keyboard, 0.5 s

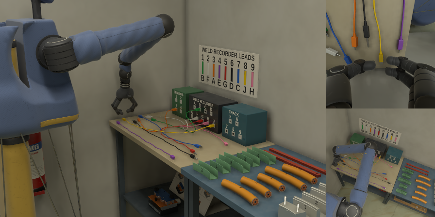R -253 686 2445, -8 98 19, -92 0 -38, 23, tips 0 -23 159, 15 22 160, -15 22 160. Base. Camera 739, 0 26 97, 100 2 0

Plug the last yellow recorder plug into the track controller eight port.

> a2 f6 w1
